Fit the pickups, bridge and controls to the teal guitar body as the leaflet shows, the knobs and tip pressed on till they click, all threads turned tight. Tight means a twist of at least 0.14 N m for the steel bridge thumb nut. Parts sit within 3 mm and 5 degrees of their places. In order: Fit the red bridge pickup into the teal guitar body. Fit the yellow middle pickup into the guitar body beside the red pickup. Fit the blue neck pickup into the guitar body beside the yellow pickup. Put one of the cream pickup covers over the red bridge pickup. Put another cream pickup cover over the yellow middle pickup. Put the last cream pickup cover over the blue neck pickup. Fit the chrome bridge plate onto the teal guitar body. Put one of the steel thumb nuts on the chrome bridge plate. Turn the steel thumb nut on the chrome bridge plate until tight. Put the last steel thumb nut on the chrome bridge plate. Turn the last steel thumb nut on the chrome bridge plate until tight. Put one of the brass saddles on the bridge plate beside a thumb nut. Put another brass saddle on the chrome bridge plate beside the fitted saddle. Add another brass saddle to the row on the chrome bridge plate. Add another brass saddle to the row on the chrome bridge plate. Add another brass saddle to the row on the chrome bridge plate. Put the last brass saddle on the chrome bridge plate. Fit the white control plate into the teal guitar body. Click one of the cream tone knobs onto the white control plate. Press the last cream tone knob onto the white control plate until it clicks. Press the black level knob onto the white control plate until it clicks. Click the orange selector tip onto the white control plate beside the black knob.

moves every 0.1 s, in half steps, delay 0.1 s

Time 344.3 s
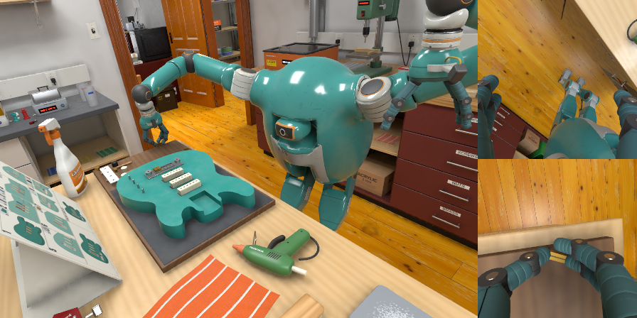C528 R402623536497597524583489555009t500484645i512504645m488515646e443553584 L591564395500600500401500514126t500575645i512426647m488426647e655536419

R505436483500508500500
R510424465500516500500
R519432434502532500500m500495499
R528452405502548500500t500504499i500499499m500494498
R534476388500554500500t500505498i500498499
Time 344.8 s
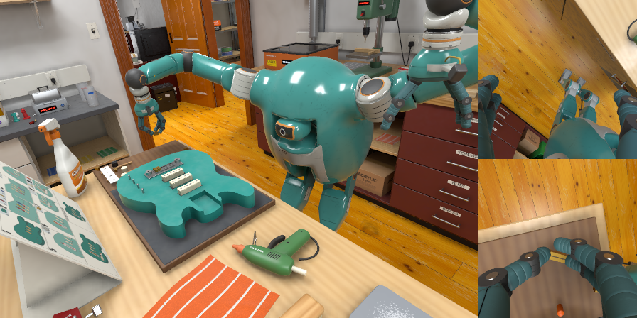C528 R404606528500597524590489543009t500484645i512504646m488515647e439551579 L591564396500600499401500514126t500575645i512426647m488426647e655536419

R534494384500556500500t500506498m500493498
R534500384500556500500t500506498i500498499m500492497
R534502384498556500500t500507498i500498499e468484415
R536502386498556500500t500506498m500491497e476482417
R535502388498556502500t500506498
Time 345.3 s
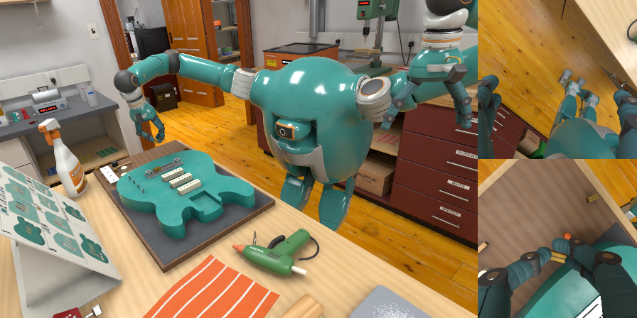C528 R414603497513597521599488492007t500485645i512502644m488515647e428546555 L591564395500600499401500514126t500575645i512426647m488426647e655536419

R534504396498550502500i500499500
R530506406498542500500
R523510423498530500500
R518514442498516500500t500505498
R512514464498506500500t500504499i500501501m500492498
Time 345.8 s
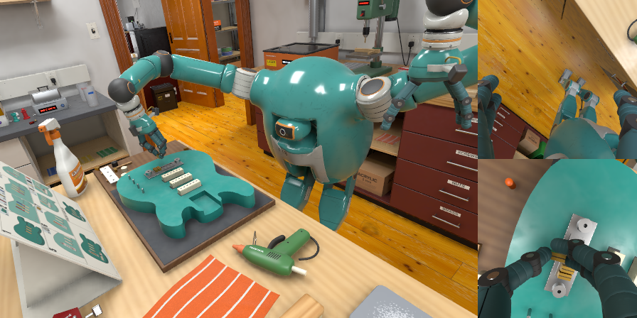C528 R423604470521597513587488452006t500485645i512501644m488515647e424544535 L591564395500600500401500514126t500575645i512426647m488426647e655536419

R505514481t500501499i500503501m500494498
R501510492
hold
Rt500503499
hold
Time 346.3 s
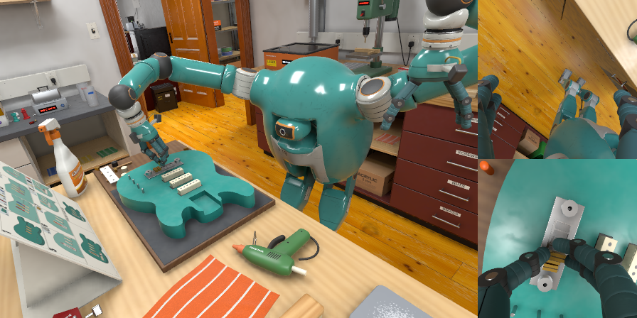C528 R425607464521597512586487450009t500483645i512503645m488515647e424545530 L591564395500600500401500514126t500575645i512426647m488426647e655536419

hold
R502504502500502500500
R502508502
R500510502
R500510502
R500508500
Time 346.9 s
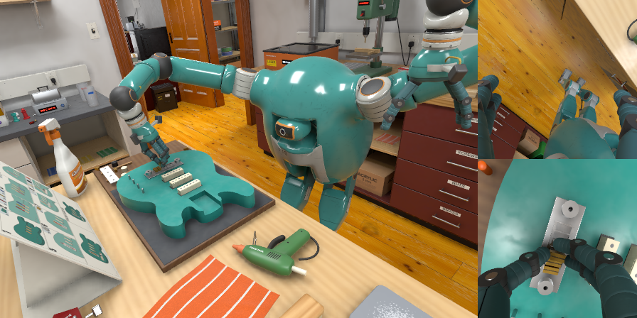C528 R425608465521597512585487449009t500483645i512503645m488515647e423545531 L591564395500600500401500514126t500575645i512426647m488426647e655536419

R500508500
R500508500
R500508500
hold
hold
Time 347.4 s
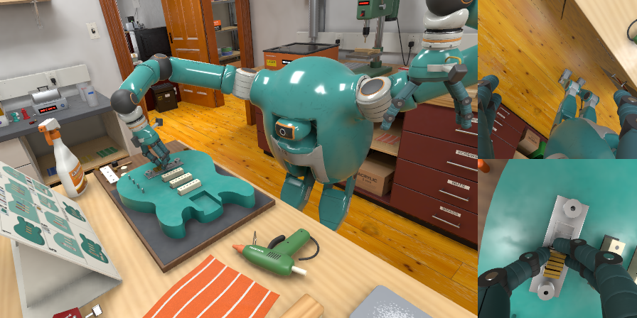C528 R425610465521597512585487449009t500483645i512503645m488515647e423546531 L591564395500600500401500514126t500575645i512426647m488426647e655536419

hold
Rt500502500m500497499
Rt500501500m500499500
Rt500499500i500502500m500502500
Rt500497500i500503500m500503500
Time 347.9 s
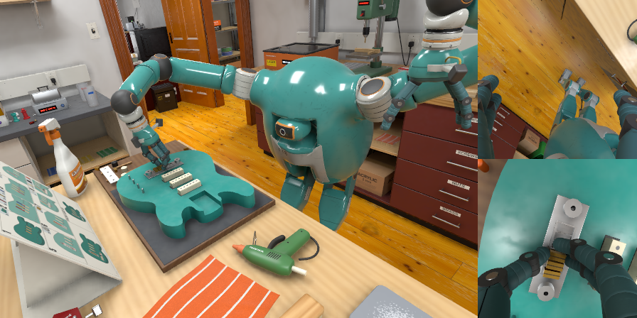C528 R425611465521597512585487449010t500483645i512504645m488515647e423546531 L591564395500600500401500514126t500575645i512426647m488426647e655536419

Rt500496499i500505500m500504499
Rt500494500i500511501m500505500
Rt500497500i500514501
Ri500512501m500502500
hold
